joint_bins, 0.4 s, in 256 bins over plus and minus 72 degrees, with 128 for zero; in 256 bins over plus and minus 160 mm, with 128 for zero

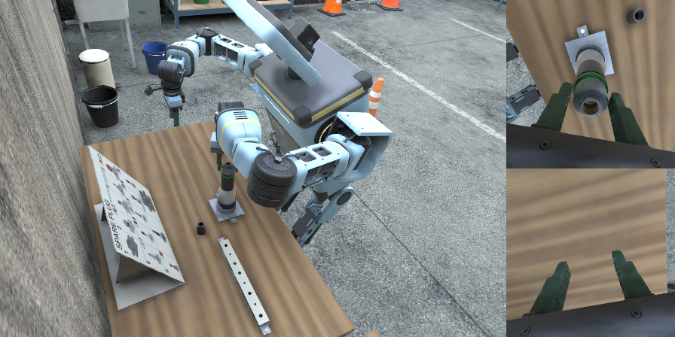R joints 116 71 -93 121 -89 90 -128, 411 -339 166, 0 -1 -100, -1 -100 1, 52. L joints 126 22 -94 124 100 -84 163, 335 41 208, 1 0 -100, 88 -48 0, 46. Torso joints 437. Base. Camera 669 788 954, -37 -64 -67, -90 43 8

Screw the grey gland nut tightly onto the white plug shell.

128 128 128 128 128 128 128 121 128 128 128 128 128 128 128 4 128 128 128 128
